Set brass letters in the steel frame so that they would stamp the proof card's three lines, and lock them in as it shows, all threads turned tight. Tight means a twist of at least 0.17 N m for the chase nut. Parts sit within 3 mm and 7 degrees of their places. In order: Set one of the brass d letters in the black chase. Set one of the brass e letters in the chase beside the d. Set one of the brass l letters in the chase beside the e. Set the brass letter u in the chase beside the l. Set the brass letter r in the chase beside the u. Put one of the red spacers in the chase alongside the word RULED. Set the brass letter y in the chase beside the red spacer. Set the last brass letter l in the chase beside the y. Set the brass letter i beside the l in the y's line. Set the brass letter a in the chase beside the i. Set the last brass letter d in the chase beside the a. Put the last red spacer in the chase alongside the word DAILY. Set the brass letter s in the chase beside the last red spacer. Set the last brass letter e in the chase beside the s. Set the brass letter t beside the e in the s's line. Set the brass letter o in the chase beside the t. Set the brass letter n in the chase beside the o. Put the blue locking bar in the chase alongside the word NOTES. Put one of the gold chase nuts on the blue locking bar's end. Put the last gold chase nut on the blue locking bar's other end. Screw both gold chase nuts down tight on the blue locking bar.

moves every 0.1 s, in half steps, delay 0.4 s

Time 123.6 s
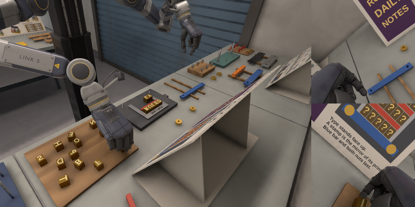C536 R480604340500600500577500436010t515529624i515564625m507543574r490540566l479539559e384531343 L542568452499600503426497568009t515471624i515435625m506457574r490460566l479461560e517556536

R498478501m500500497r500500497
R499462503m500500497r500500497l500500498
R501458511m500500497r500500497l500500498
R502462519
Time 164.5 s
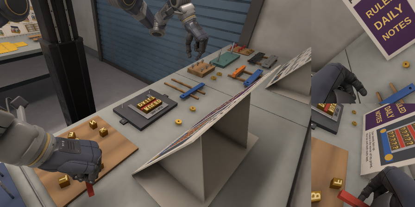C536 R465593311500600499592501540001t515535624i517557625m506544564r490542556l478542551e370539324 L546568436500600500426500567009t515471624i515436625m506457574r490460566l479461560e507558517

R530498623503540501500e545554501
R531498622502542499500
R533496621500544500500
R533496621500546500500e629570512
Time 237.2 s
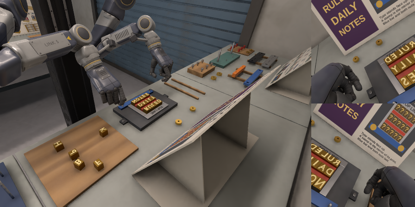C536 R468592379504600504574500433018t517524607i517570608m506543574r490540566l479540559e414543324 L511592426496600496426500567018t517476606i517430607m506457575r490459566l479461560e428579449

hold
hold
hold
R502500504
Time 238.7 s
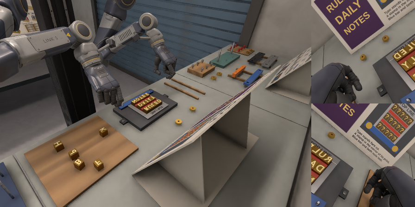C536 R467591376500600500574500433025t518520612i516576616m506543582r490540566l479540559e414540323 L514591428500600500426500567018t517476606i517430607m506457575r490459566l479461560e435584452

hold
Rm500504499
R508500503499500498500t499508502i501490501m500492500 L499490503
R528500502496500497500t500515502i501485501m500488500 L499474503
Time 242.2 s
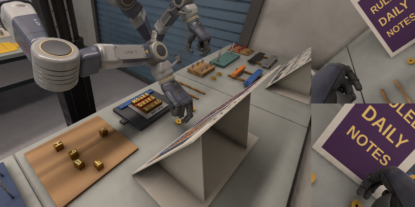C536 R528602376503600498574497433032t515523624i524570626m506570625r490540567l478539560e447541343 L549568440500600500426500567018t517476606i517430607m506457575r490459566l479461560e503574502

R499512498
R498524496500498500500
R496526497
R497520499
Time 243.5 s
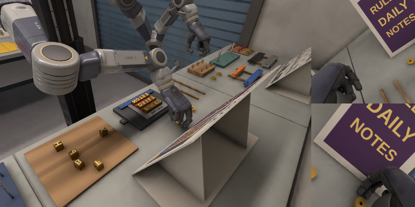C536 R528607375502600498574497433031t514523624i524570626m506570625r490540567l478539560e446544344 L549568440500600500426500567018t517476606i517430607m506457575r490459566l479461560e503574502

Rt501505499i500499500m500498499r500500499
Rt501510497i499498499m500496498r500500498l501500498
Rt502513497i499497498m500494498r500500497
R497500499r500500497l501500497
R496482497i499496498r500500497
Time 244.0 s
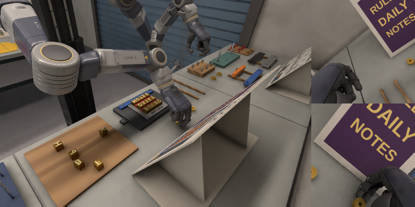C536 R528607375502600498574497433020t514528625i524563626m506562626r490540567l478539560e446544344 L549568440500600500426500567018t517476606i517430607m506457575r490459566l479461560e503574502

R496460495499498498500t501511497r500500497l501500497e502476490
R487450491499496498500i499495499r500500497
R474450483500494500500r500500497l500500498
R462458471500492500500t500510497r500500497l500500498
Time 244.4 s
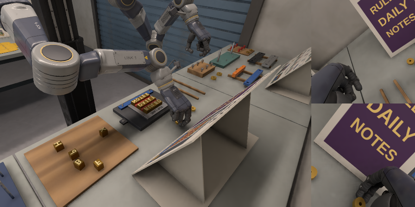C536 R527607375502600498574497433017t515530624i524563625m506561625r490540564l479539558e446544344 L549568440500600500426500567018t517476606i517430607m506457575r490459566l479461560e504574502

R451466461500490500500
R438474450500488500500r500501498l500501498e432482446
R427480439501486502500e412480440
R414486430501482502500e390482441
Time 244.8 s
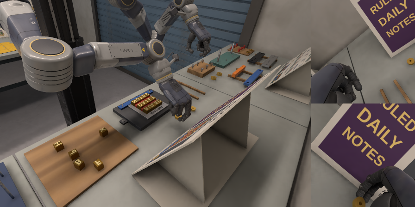C536 R525598373503600498576496435017t515531624i524564625m506562625r490540560l479539555e444539339 L549568440500600500426500567018t517476606i517430607m506457575r490459566l479461560e503574502

R405490426500480500500r500501499l500501499e369484447
R401490421500478500500e354480458
R400490419500478500500e350470474
R402492418500478500500r499501499l500501499e349464490
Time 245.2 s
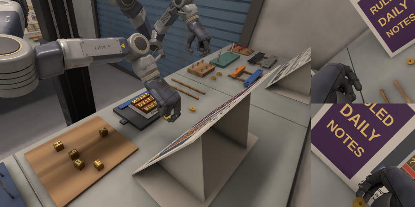C536 R513592362503600498582496442017t515531624i524563625m506562625r490541558l479540552e429536327 L549568440500600500426500567018t517476606i517430607m506457575r490459566l479461560e503574502

R402492418500478500500e357452506
R399494417501478502500
R402494418501480502500
R410492423500484500500
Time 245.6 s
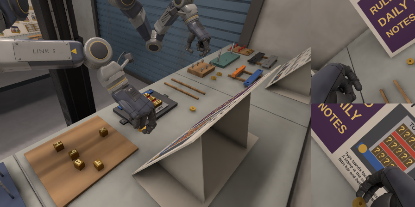C536 R492590345503600498590496456017t515531624i524563625m506562625r490541557l478541551e398531318 L549568440500600500426500567018t517476606i517430607m506457575r490459566l479461560e503574502

R422492433499488498500
R439494451500490500500e453470527
R460496466e473486517
R480498485e488496508
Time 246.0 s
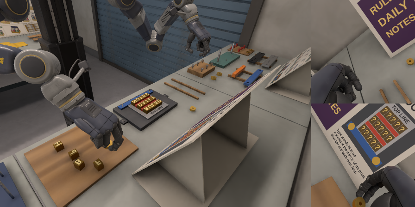C536 R471589327503600499596497472017t515531624i524563625m506562625r490542556l478542551e368519322 L549568439500600500426500567018t517476606i517430607m506457575r490459566l479461560e503574502

R494498496500498500500e496498502
R499498503e502502499
Re502502499
hold
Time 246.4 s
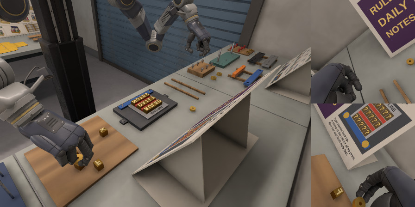C536 R457588316504600499598496478017t515531624i524563625m506562625r490542556l478542551e356512328 L549568439500600500426500567018t517476606i517430607m506457575r490459566l479461560e504574502

Li500499501
Rt500509498r500501500 Lt500502504i500496506m500500504
Lt501511514i500485515m499497520
Lt501523517i503473516m498477541
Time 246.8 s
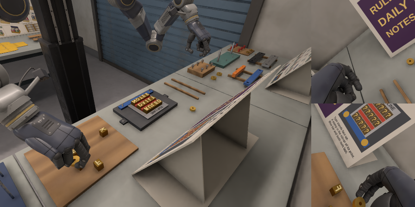C536 R456588315504600499598496479017t515531624i524563625m506562625r490542556l478542551e355512329 L549568439500600500426500567018t517476606i517430607m506457575r490459566l479461560e504574502

Lt500528512i505472509m499445544
Lt498524503i506482501m501448527
Li504493499m502466507
Lt498506499m501483500
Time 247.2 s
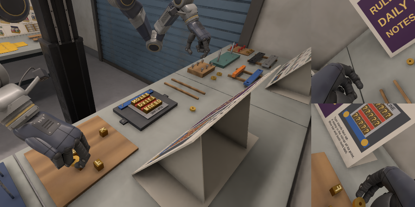C536 R456588315504600499598496479017t514530624i524563625m506562625r490543556l478542551e355512328 L549568439500600500426500567031t518483616i517419620m506456589r490459566l479461560e504574502

Li501499500
L497500499t499491501i501507501m500506500
L495506480496500497500t499484501i500514501m500512500
L493514457495500494500t500486501i500513501m500512500
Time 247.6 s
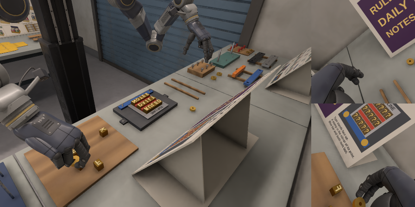C536 R456588315504600499598496479017t514530624i524563625m506562625r490543556l478542551e355512328 L549568439500600500426500567096t516511623i523395624m506401625r490459566l479461560e504574502

L489524430t500488500i500511500m500512500
L488532408t500488500i500511500m500512500e518504463
L489534408t500488500i500510500m500512500
L490532418t500489500i500511500m500512500
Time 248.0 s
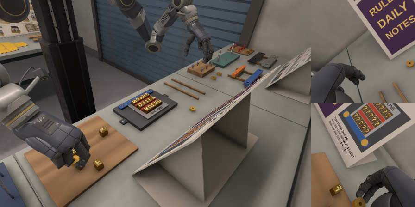C536 R456588315504600499598496479017t514530624i524563625m506562625r490543556l478542551e355512328 L549569436501600498426502567080t515500624i524406626m506405625r490459566l479461560e503575501

L489532430t500490500i500511500m500512500
L491534438t500501500i500501500m500501500
L493538448t500496499i500503499m500503499r500500499l500500499
L495540456t500498500i500505500m500503500r500501500l500500499
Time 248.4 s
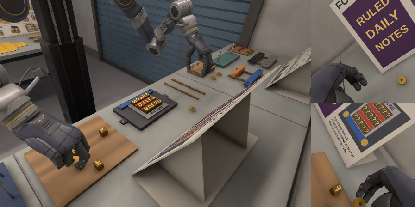C536 R456588315504600499598496479017t514530624i524563625m506562625r490543556l478542551e355512328 L547576417502600498426503567052t515486625i524419626m506419625r490459566l479461560e506576493

L494542463t500496500i500505500l501500500
L494544469t500499500i500501500m501500500r500500501l500500501e489510492
L496550478t500491499i500503499m500504499r500499499l500500499
L499556483t500498500i500501500m500501500r500499500l500500501
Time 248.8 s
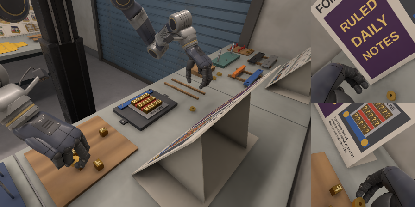C536 R456588315504600499598496479017t514530624i524563625m506562625r490543556l478542551e355512328 L545584404502600498426503567039t515480624i524425625m506426625r490460565l479461559e508577486

L498552490t500496499i500504499m500503499r500500499l500500499
L497542495t500503500i500499500m500499500r500500501l500500501
L497524499i500499500
hold
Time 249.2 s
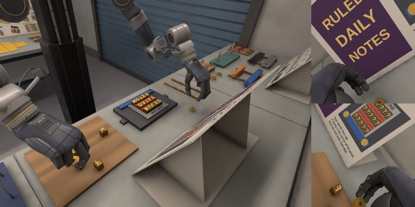C536 R456588315504600499598496479017t514530624i524563625m506562625r490543556l478542551e355512328 L544595397502600498426503567029t515474624i524430625m506431625r490460565l479461559e505580484

hold
hold
hold
hold
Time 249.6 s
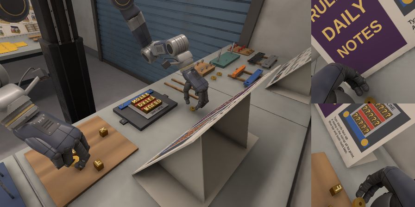C536 R456588315504600499598496479017t514530624i524563625m506562625r490543556l478542551e355512328 L544603396502600498426503567030t515476624i524430625m506430625r490460566l479461560e500583483

L502498504
L503498505
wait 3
L500512500
L502524499498500501500
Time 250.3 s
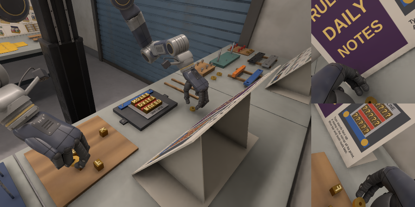C536 R456588315504600499598496479017t514530624i524563625m506562625r490543556l478542551e355512328 L544602396503600498426503567031t515476624i524430625m506430625r490459566l479461560e500583483

L500526500
L498518501
L499510503
hold
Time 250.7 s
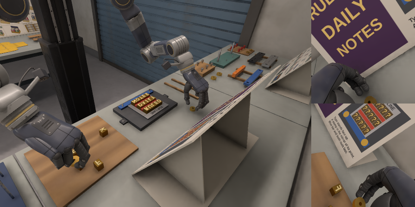C536 R456588315504600499598496479017t514530624i524563625m506562625r490543556l478542551e355512328 L544604396502600498426503567031t515476624i524430625m506430625r490459566l479461560e499583483

hold
Lt500497500i500503500m500503500
Lt500490500i500510500m500510500
Lt500497500i500501500m500501500r500500499l500500499
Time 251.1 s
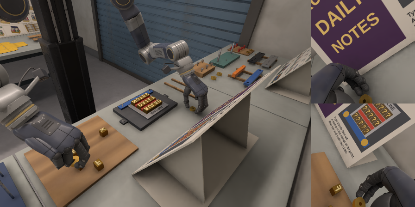C536 R456588315504600499598496479017t514530624i524563625m506562625r490543556l478542551e355512328 L545608396502600497426504567031t515476624i524430625m506430625r490459566l479461560e496585484

Lt500492498i499503499m500503499r500500497l501500497
Lt500491498i499502499m500503499
Li500504499r500500497l501499497
L499496503m500504499r500500497l501500497
L499480503500498500500t500493498m500505498e518492500
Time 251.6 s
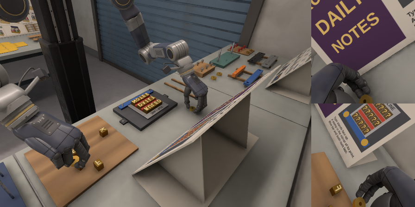C536 R456588315504600499598496479017t514530624i524563625m506562625r490543556l478542551e355512328 L544608396502600497426503567021t515472624i524436625m506436625r490459566l479461560e496585484

L498462501500496500500i500503500r500500497l500500498e528486498
L494456501500488500500m500506498l500500498e526488490
L488458499500482500500r499500497l500500498
L482462500500476500500
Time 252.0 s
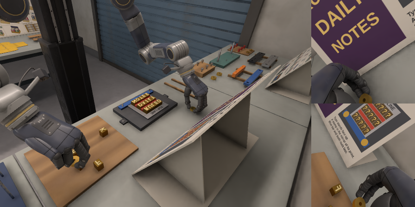C536 R456588315504600499598496479017t514530624i524563625m506562625r490543556l478542551e355512328 L545608396502600497426503567017t516468624i523437624m506435625r491460562l479460556e496585484

L475464499500474500500r500499498l500499498
L470468497500470500500
L464472495500470500500
L457476494500468500500t500492498i499502499r499499499l500499499
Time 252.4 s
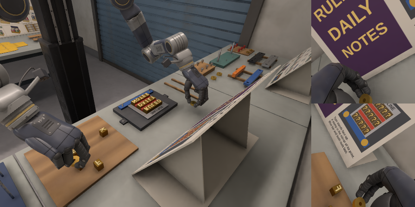C536 R456588315504600499598496479017t514530624i524563625m506562625r490543556l478542551e355512328 L543599396502600498421503561017t516469623i524438625m507436625r490460559l479461553e501582482

L454478495500468500500
L455480495502472499500
L463486496502480499500r500498499l500499500
L477492498500490500500
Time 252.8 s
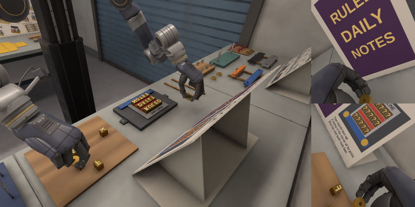C536 R456588315504600499598496479017t514530624i524563625m506562625r490543556l478542551e355512328 L537592395503600498409504542017t516469623i524438625m507436625r491459557l479460551e504582475

Lt500494499i500501500m500505499
L499500503501500502500t500496499m500504499
Lr500501501l500500501
L501498502500500500500t500495499
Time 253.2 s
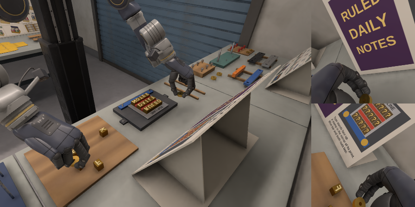C536 R456588315504600499598496479017t514530624i524563625m506562625r490543556l478542551e355512328 L528588393504600499403504523017t516469624i523438625m507436625r490458556l478459551e506581466

R499490503e502494499 L501490502l501501501e507488501
R499476503e502478499 L499476503e507474501
R499462503e502464499 L500462504e504462500
R499450503e502458499 L499450503e505456496
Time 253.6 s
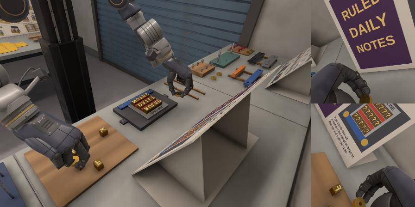C536 R456588315504600499598496479017t514530624i524563625m506562625r490543556l478542551e355512328 L527588393503600499402503521017t516469624i523438625m507436625r490457556l478458551e506580465

R499446503e500456500 L499448503e506454493
R499454503e502458499 L499454503e503458496
R501460502e504462498 L499460503e500460500
R501460502e504462498 L499460503e500460500
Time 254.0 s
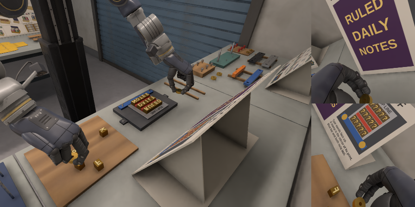C536 R456583315504600499598496479017t514530624i524563625m506562625r490543556l478542551e355507329 L527583393504600499402504521017t516469624i523438625m507436625r490458557l479459552e507576465

R499460503e502462499 L499462503e498460501
R500458504e502460499 L499458503e500458500
R500456504e502460499 L499458503e500458500
R499464503e504464498 L499466503e497462504
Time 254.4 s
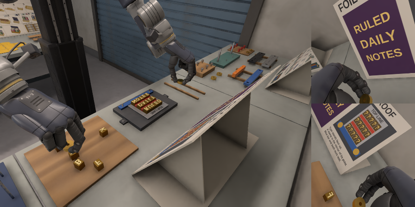C536 R456573315504600499598496479017t514530624i524563625m506562625r490543556l478542551e355498329 L527573393503600499402504521017t516469624i523438625m507436625r490458557l479459552e508566464

R499480503e505474496 L499480503e494472507
Re507490497
L501500502
hold
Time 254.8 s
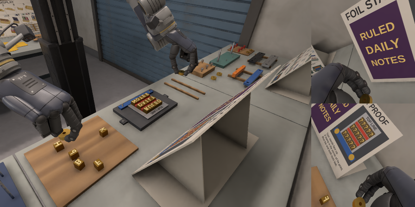C536 R456564315504600499598496479017t514530624i524563625m506562625r490543556l478542551e355489329 L527564393503600499402504521017t516469624i523438625m507436625r490458557l479459552e508557464

hold
hold
B500504500
B500516500
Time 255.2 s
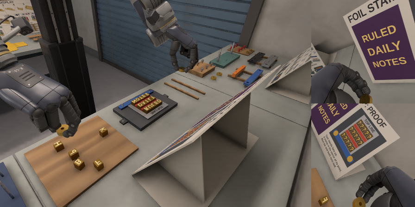C536 R456562315504600499598496479017t514530624i524563625m506562625r490543556l478542551e355486328 L527562393503600499402504521017t516469624i523438625m507436625r490458557l479459552e507554465

B500532500
L508500512 B500541500
B500541500
R503496507498500501500 B500531500
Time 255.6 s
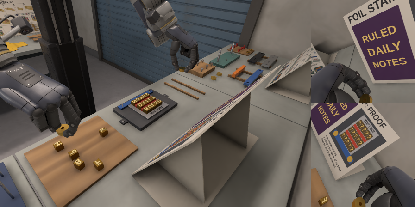C536 R456562315504600500598496479017t514530624i524563625m506562625r490543556l478542551e356486329 L527562393504600499402504521017t516469624i523438625m507436625r490458557l479459552e508554465

B500515500
hold
hold
hold
